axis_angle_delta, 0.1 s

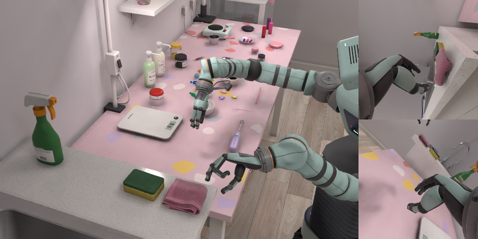R 745 -243 97, 13 12 -98, 74 65 18, 36, tips 13 15 104, 18 64 105, 4 63 106. L 906 177 225, 75 19 -63, -60 60 -54, 23, tips 12 -15 104, 13 -64 105, 5 -36 63. Camera 1295 818 917, -34 -76 -56, -92 40 1

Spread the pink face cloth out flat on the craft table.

right position: 0.0 0.0 0.0; gripper: 3.6; thumb: 0.0 0.0 0.1; index: 0.0 0.0 0.1; middle: 0.0 0.0 0.0
left position: 0.0 0.0 0.0; rotation: 0.72 -0.69 -0.05 0.1; gripper: 3.0; thumb: 0.0 0.6 0.1; index: 0.1 -0.7 0.1; middle: -0.1 -0.1 0.9
